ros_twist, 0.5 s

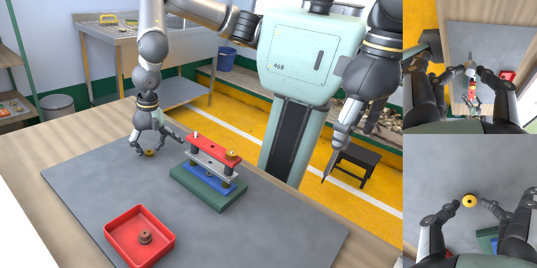R 535 -265 40, -1 0 -100, -94 34 1, 37, tips 0 -29 145, 23 100 132, 0 26 146, -23 102 129. L 519 212 296, 1 -1 -100, 99 -13 1, 20, tips 0 21 145, 23 -78 145, 0 -17 146, -23 -78 145. Base. Camera 998 221 532, -71 -46 -54, -59 81 8

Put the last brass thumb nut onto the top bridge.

right_twist: {linear: {x: 0.000, y: 0.000, z: -0.019}, angular: {x: 0.00, y: 0.00, z: 0.00}}
right_gripper: {position: 0.012}
right_thumb: {thumb_x: 0.000, thumb_y: 0.012, thumb_z: 0.000}
right_index: {index_x: 0.000, index_y: 0.000, index_z: 0.000}
right_middle: {middle_x: 0.000, middle_y: -0.009, middle_z: 0.001}
right_ring: {ring_x: 0.000, ring_y: 0.000, ring_z: 0.000}
left_twist: {linear: {x: 0.000, y: 0.000, z: 0.000}, angular: {x: 0.00, y: 0.00, z: 0.00}}
left_gripper: {position: 0.005}
left_thumb: {thumb_x: 0.000, thumb_y: 0.000, thumb_z: 0.000}
left_index: {index_x: 0.000, index_y: 0.000, index_z: 0.000}
left_middle: {middle_x: 0.000, middle_y: 0.000, middle_z: 0.000}
left_ring: {ring_x: 0.000, ring_y: 0.000, ring_z: 0.000}
cmd_vel: {linear: {x: 0.000, y: 0.000}, angular: {z: 0.000}}
